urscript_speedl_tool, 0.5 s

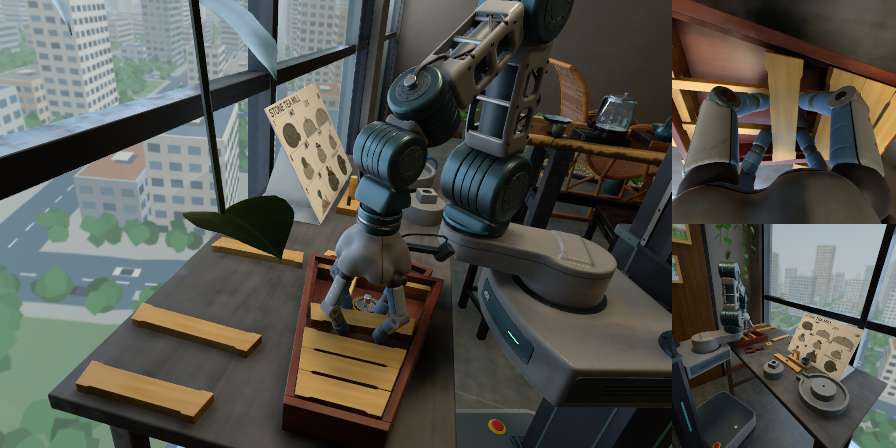R 82 419 504, 0 100 0, -79 -1 -61, 57, tips 0 -38 157, 39 0 157, 0 39 157, -38 0 157. Base. Camera 482, 5 46 89, 100 -10 0

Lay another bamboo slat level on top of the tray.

speedl(in_tool([0.000, 0.001, 0.001, 0.00, 0.00, 0.00]), a=5)
rq_move(151)
set_thumb([0.000, -0.014, 0.002])
set_index([0.015, 0.000, 0.002])
set_middle([0.000, 0.013, 0.002])
set_ring([-0.015, 0.000, 0.002])
set_base([0.000, 0.000, 0.000])
